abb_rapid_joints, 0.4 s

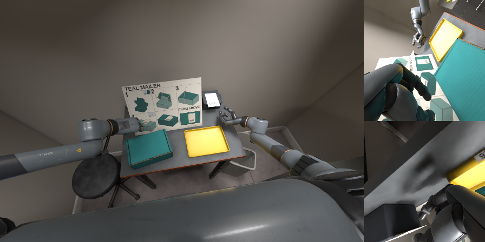R joints 10 41 -36 48 -22 48 -77, 592 -341 927, 95 30 5, -19 71 -68, 12, tips 17 26 123, 25 66 124, 6 44 75, -13 40 67. L joints 44 78 -89 119 19 -8 9, 482 160 1017, 42 -1 -91, -15 99 -8, 6, tips 17 -30 123, 25 -62 125, 6 -44 75, -13 -40 67. Torso joints 875. Base. Head -9 57. Camera 119 -11 1616, 53 -8 -84, -15 -99 0
T_ROB_R: MoveAbsJ [10.3,41.4,-36.1,48.2,-22.0,47.7,-76.6], vmax, fine, tool0;
T_ROB_R: g_MoveTo 11.8;
T_ROB_R: Set_thumb [16.9,26.5,123.3];
T_ROB_R: Set_index [25.2,65.8,124.5];
T_ROB_R: Set_middle [5.6,43.8,75.2];
T_ROB_R: Set_ring [-13.1,40.2,67.0];
T_ROB_L: MoveAbsJ [43.7,78.1,-88.6,118.9,19.0,-7.6,9.2], vmax, fine, tool0;
T_ROB_L: g_MoveTo 6.5;
T_ROB_L: Set_thumb [17.0,-30.2,123.4];
T_ROB_L: Set_index [24.9,-62.5,124.7];
T_ROB_L: Set_middle [5.6,-44.0,75.1];
T_ROB_L: Set_ring [-13.1,-40.3,66.5];
Set_torso [875.0];
Set_base [0.0,0.0,0.0];
Set_head [-8.7,57.3];

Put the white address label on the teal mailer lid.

T_ROB_R: MoveAbsJ [10.1,41.0,-36.1,48.9,-22.2,46.7,-76.6], vmax, fine, tool0;
T_ROB_R: Set_thumb [17.0,26.6,123.8];
T_ROB_R: Set_index [25.0,65.9,124.5];
T_ROB_R: Set_middle [5.6,43.5,74.7];
T_ROB_R: Set_ring [-13.2,40.0,66.7];
T_ROB_L: g_MoveTo 6.6;
T_ROB_L: Set_thumb [17.0,-29.5,124.1];
T_ROB_L: Set_index [24.7,-63.1,125.4];
T_ROB_L: Set_middle [5.6,-44.1,75.4];
T_ROB_L: Set_ring [-13.1,-40.3,66.8];
Set_head [-8.6,57.2];
